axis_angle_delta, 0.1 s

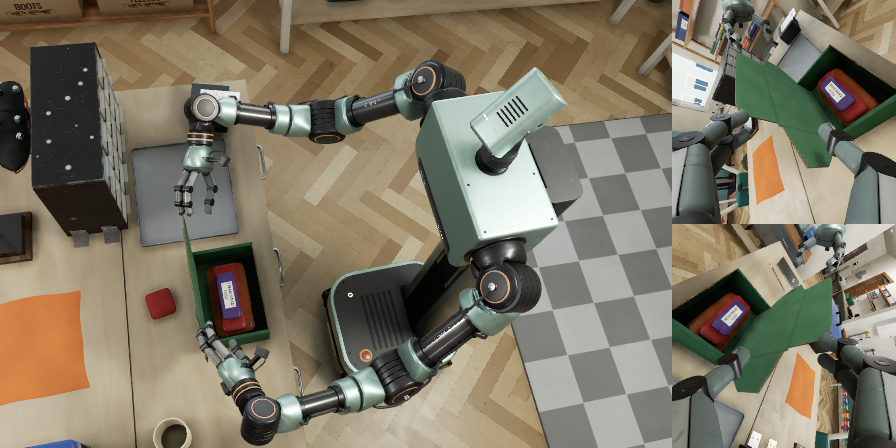R 639 -158 272, 21 86 -47, 55 29 79, 74, tips 0 -46 145, 12 45 146, -12 45 146. L 638 159 272, 21 -86 -46, -55 28 -78, 75, tips 0 47 145, 12 -45 147, -12 -45 147. Base. Camera 616 490 1652, -19 -36 -91, -97 23 11

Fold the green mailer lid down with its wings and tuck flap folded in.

right position: 3.5 2.3 0.7; rotation: -0.31 -0.93 0.19 2.7; gripper: 7.5; thumb: 0.0 0.0 0.0; index: 0.0 0.1 0.0; middle: 0.0 0.0 0.0
left position: 3.4 -2.2 0.7; rotation: 0.33 -0.93 -0.18 2.9; gripper: 7.5; thumb: 0.0 0.0 0.0; index: 0.0 0.0 0.0; middle: 0.0 0.0 0.0
base: 0.0 0.0 0.0
